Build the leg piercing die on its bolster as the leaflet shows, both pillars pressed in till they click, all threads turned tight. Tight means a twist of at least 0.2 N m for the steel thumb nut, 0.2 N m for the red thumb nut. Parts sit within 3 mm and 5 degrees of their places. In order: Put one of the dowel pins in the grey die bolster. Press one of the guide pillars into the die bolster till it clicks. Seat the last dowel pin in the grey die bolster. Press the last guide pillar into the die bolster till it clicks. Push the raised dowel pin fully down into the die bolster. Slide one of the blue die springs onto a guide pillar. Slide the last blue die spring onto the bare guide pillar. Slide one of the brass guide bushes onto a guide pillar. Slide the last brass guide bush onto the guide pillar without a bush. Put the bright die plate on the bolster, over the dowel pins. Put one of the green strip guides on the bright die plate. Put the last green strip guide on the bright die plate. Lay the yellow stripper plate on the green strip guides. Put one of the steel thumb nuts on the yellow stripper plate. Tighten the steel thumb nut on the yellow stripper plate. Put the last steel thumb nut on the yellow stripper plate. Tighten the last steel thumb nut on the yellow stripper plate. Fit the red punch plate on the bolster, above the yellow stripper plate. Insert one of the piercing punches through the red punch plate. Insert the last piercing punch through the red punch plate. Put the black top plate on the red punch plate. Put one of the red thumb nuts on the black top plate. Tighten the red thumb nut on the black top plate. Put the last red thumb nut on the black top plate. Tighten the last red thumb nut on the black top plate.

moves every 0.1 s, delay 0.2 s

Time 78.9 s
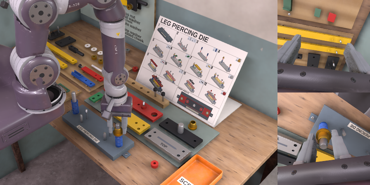C538 R481715472500600500401500511034e473589467 L370699626500600499430501571094e368591579

R508454502500503500500
R517455506500503500500
R528462510500503501500
R540477514500503501500
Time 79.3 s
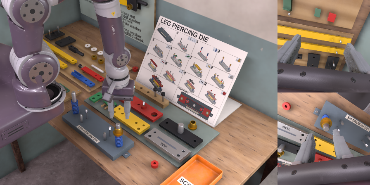C538 R484697473501600500401501513039e467575464 L370699626500600499430501571094e368591579

R548493517500503500500
R550507518500503500500
R548516518500502500500
R545522517500502500500
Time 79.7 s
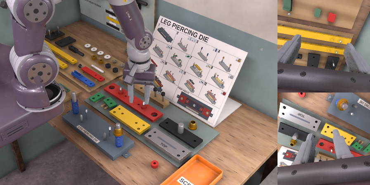C538 R502689480500600500402500517039e468571463 L370699626500600499430501571094e368591579

R543525516500503499500
R542529515501503499500
R541531515501503499500
R540533515500503498500
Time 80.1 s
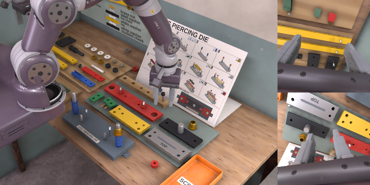C538 R522699488499600500402499521039e483584469 L370699626500600499430500571094e368591579

R539534514500503498500e528543512 Le500501499
R536535513501503499500e525545510
R532536512501503499500
R524530509
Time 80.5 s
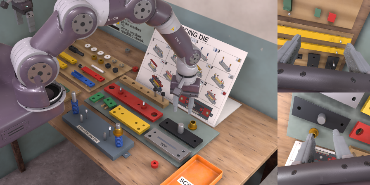C538 R540714494499600499403499525039e496603474 L370699626500600499430500571094e368591579

R514522505
R506512502501501499500
hold
hold
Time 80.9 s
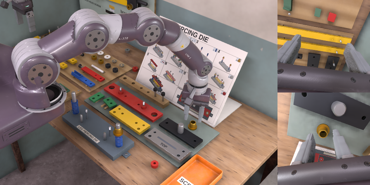C538 R549726498499600500404499527039e502621476 L370699626500600499430500571094e368591578

R499500499500500499500
hold
hold
R500507499
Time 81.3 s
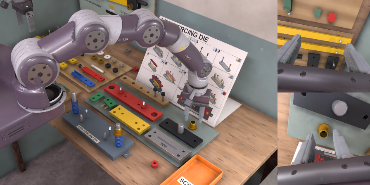C538 R549726498500600500404500528039e502622476 L370699626500600499430501571094e368592578

R500515499
R500516499
R500512499
R499506499
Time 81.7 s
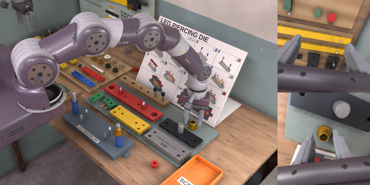C538 R549731498500600500404500528039e502626477 L370699626500600499430501571094e368592578

hold
hold
hold
R500499499500500500460
hold
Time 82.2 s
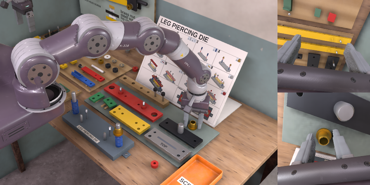C538 R549733498500600500404500528039e502629477 L370699626500600499430501571094e368591578

hold
hold
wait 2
R499487500
R499473500
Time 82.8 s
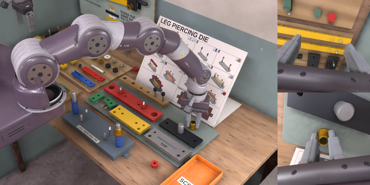C538 R549733498500600500404500528022e502629477 L370699626500600499430500571094e368592578

R494460500e499486500 Le501498503
R485454501
R472455503
R462462504
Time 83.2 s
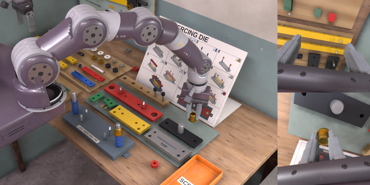C538 R547721498500600500404500528022e500621476 L370699626500600499430500571094e368591579

R455469506
R451476506
R448482506
R447485507
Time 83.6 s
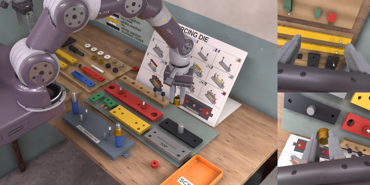C538 R530705501501600500404501528022e489600477 L370699626500600499430501571094e368591579

R446488507
R446491507
R446493507
R446494506
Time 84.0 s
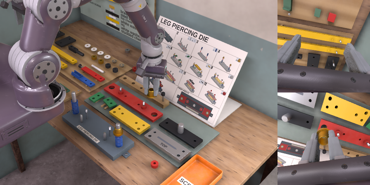C538 R507700505501600500404501528022e476588478 L370699626500600499430501571094e368591579

R446496506
R445497507
R445499507
R446500507
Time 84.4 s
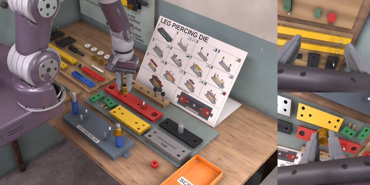C538 R484698509501600500404501528022e463581481 L370699626500600499430501571094e368591579

R446501507
R447501507
R448502507
R450504506
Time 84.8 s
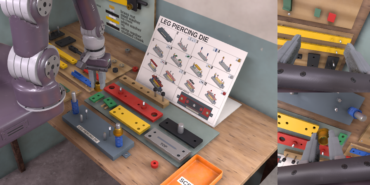C538 R460698513501600500404501528022e449579484 L370699626500600499430501571094e368591579

R460505504
R472505503
R485502501
R495500500
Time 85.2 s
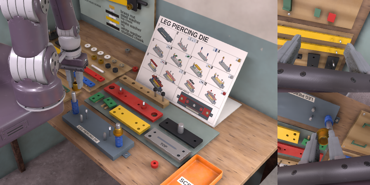C538 R441700516501600500404501528022e438579487 L370700626500600499430501571094e368591579

hold
hold
R500505499
R500510499
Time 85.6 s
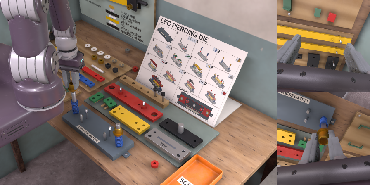C538 R438701516500600500404500528022e436580488 L370699626500600499430501571094e369591579

R500510499
R500509499
R500511498
R500514498
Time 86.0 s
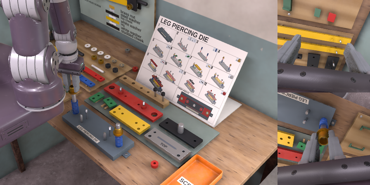C538 R438705517500600500404500528022e436583490 L370700626500600499430501571094e368591579

R500515499
R500515499
R500513498
R500509498
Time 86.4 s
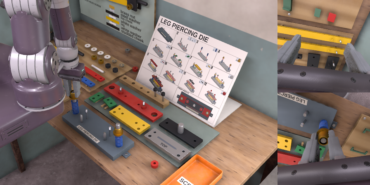C538 R438711517500600500404500528022e436587494 L370699626500600499430501571094e368591579

R500504499
hold
hold
R500500499500500500512
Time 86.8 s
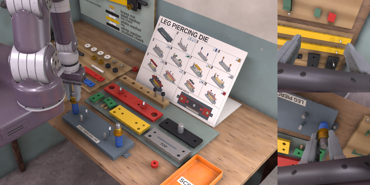C538 R438715517500600500404500528022e436591496 L370699626500600499430501571094e368591579

hold
hold
hold
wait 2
R500487499500500500537
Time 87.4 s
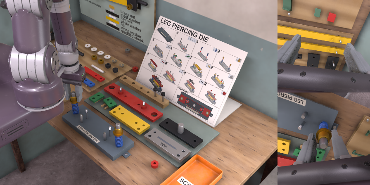C538 R438715517500600500404500528034e436591496 L370699626500600499430501571094e368591579

R501474498500499500500
R506467495500496500500
R513465492500492500500
R527472485500488500500
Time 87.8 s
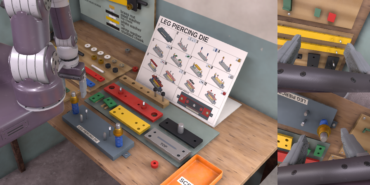C538 R439708516500600500404500526071e436587493 L370700626500600499430501571094e368591579

R540482478500486500500
R546492475500485500500
R548499474499485499500
R548504474499485499500
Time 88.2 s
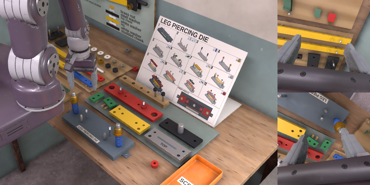C538 R452697510499600501400499508071e443577483 L370699626500600499430501571094e368591579

R548507474500484499500
R548509474500484499500
R547511474499485499500
R547514474499485499500
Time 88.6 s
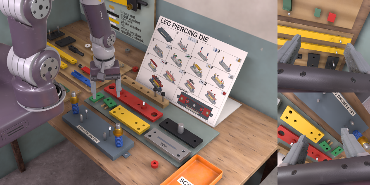C538 R473700499499600501401499485071e456578478 L370700626500600499430501571094e368591579

R547515474500485498500
R546517475500485498500
R546519475500484499500
R545521475499484499500
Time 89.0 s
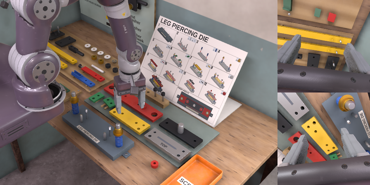C538 R494706488499600501407500463071e470583473 L370699626500600499430501571094e368591579

R544522476499485499500
R541525478500485499500
R536527480500486499500
R525525485500489498500
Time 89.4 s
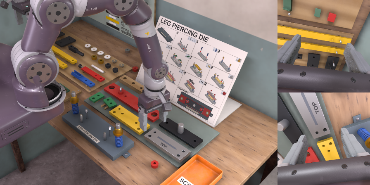C538 R513715478499600500419499442071e485594467 L370699626500600499430501571094e368591579

R514521491500492498500
R506512496
hold
hold
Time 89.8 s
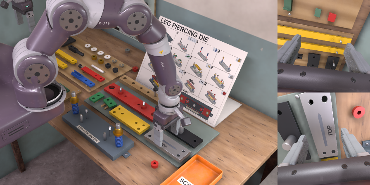C538 R523726472499600500428500431071e493605463 L370699626500600499430500571094e368591579

hold
R500508499
R500517499500499500500
R500516499
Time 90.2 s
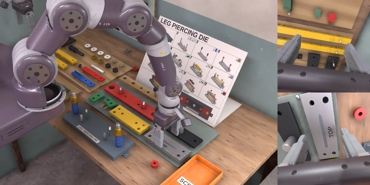C538 R523726472500600500428501430071e493606463 L370699626500600499430501571094e368591579

R500511499500500500500
R500506499
hold
hold
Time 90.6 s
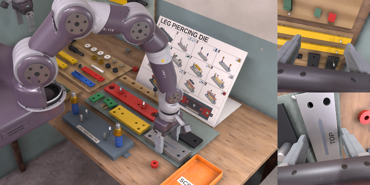C538 R523733472500600500429500430071e495612464 L370699626500600499430500571094e368591579

hold
R500499499500500500460
R500499499500500500460
R500499499500500500460
R500499499500500500490
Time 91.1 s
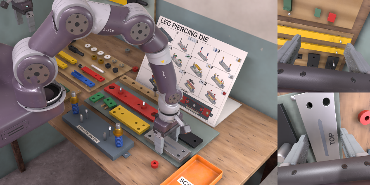C538 R523733472500600500429500430055e495613464 L370699626500600499430501571094e368591579

R500499499500500500490
R500499499500500500490
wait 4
R500488500
R498476501
R491466505
